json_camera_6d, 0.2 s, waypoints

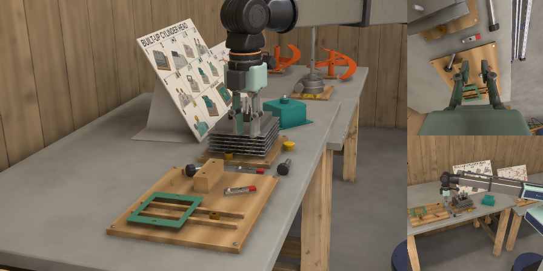R 88 -15 1113, 4 95 32, 83 15 -54, 26. Base. Camera 446, -4 -95 -32
{"arm": {"position": [0.088, -0.015, 1.113], "rotation": [0.561, -0.288, 0.776, 0.827, 0.145, -0.544], "gripper": 0.026}, "base": [0.000, 0.000, 0.000]}

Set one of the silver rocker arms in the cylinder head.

{"arm": {"position": [0.078, 0.027, 1.066], "rotation": [0.883, -0.186, 0.430, 0.467, 0.263, -0.845], "gripper": 0.027}, "base": [0.000, 0.000, 0.000]}
